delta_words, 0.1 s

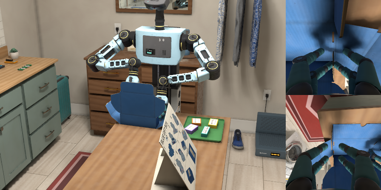R -87 873 2245, -12 91 -40, 95 -1 -31, 25, tips 19 -21 131, 19 21 131, -19 21 131, -19 -20 131. L 89 939 2066, -11 93 -35, 95 0 -31, 44, tips 18 30 131, 19 -30 131, -19 -7 127, -19 7 127. Base. Camera 1842, 0 36 93, 100 1 0

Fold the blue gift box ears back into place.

R left 1 down 14 away 2 tipaway 0 open 1t500499500i500501500r500500500 L down 4 near 2 tipaway 0 open 1t500500500i500500500m500516491r500484491 B500500500
